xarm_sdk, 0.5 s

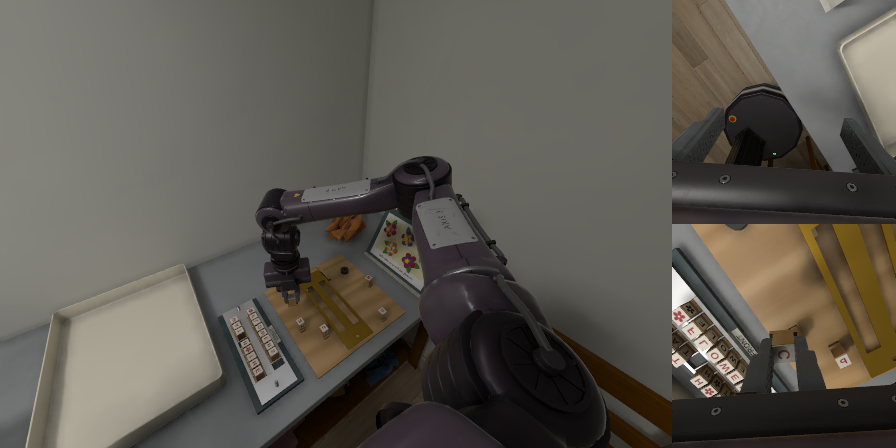R 500 -324 109, 0 0 -100, -62 -78 1, 19. L 444 267 292, 0 0 -100, 67 -75 0, 110. Base. Camera 114 -67 669, 54 -61 -58, -75 -66 0
right.set_servo_cartesian([499.6, -324.3, 109.0, 179.6, 0.0, -38.5])
right.set_gripper_position(145)
left.set_servo_cartesian([444.3, 266.6, 291.8, -179.9, 0.1, 41.7])
left.set_gripper_position(850)
base.move(0.0, 0.0, 0.0)

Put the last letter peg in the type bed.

right.set_servo_cartesian([539.5, -199.3, 94.4, 180.0, 0.0, -15.2])
right.set_gripper_position(0)
left.set_servo_cartesian([444.1, 267.8, 291.4, -179.9, 0.1, 41.7])
base.move(-0.2, 0.0, 0.0)
